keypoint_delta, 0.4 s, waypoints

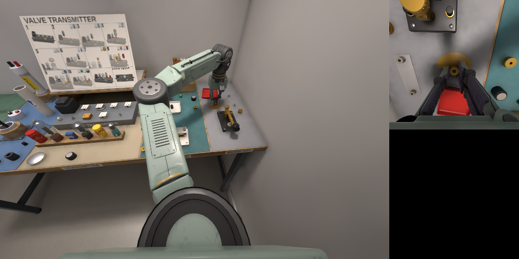R 114 460 594, 0 100 0, -99 0 -13, 19. Base. Camera 482, 0 76 64, 100 0 0

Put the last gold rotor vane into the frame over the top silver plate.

R501500500481501497518501502 B500500500
